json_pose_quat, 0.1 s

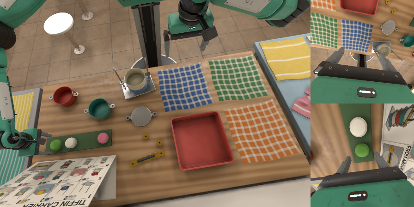R 672 -590 75, 0 -1 -100, 100 2 0, 74. L 492 94 379, 0 0 -100, 0 -100 0, 110. Base. Camera 816 -29 763, -36 -1 -93, 14 99 -6
{"right": {"position": [0.672, -0.590, 0.075], "rotation": [0.001, 0.700, 0.714, -0.004], "gripper": 0.074}, "left": {"position": [0.492, 0.094, 0.379], "rotation": [0.001, -1.000, 0.000, 0.001], "gripper": 0.110}, "base": [0.000, 0.000, 0.000]}

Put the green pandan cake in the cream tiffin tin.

{"right": {"position": [0.671, -0.591, 0.061], "rotation": [0.003, 0.703, 0.711, -0.001]}, "left": {"rotation": [0.000, -1.000, 0.000, 0.001]}}
